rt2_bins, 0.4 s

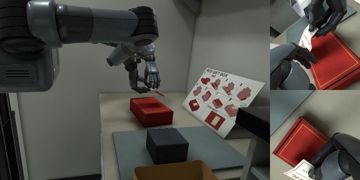R 553 121 1034, 90 4 -44, -44 -1 -90, 0, tips 16 40 122, 24 50 124, 6 53 123, -13 48 121. L 609 251 1025, -2 12 -99, -6 99 13, 79, tips 17 1 124, 28 -95 125, 6 -95 125, -17 -95 121. Base. Camera 210 -699 1275, 30 91 -27, 95 -30 5

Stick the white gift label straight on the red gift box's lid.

0 122 125 93 144 129 117 255 129 128 129 128 128 128 128 128 127 128 128 128 128 126 127 128 128 128 44 128 128 128 128 128 128 128 128 128 128 128 128 128 128 128
